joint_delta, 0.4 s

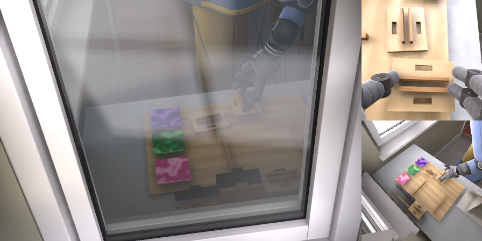R joints -45 139 17 105 -75 22 -17, 618 -605 77, -32 -34 -88, -82 56 8, 79, tips 0 -47 177, 15 56 178, -15 53 178. Torso joints 567. Base. Camera 1499 -1491 957, -65 46 -61, 63 77 -9

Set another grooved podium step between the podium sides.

R521503486495500489447485t500510499i500500500m500490500 B500500500
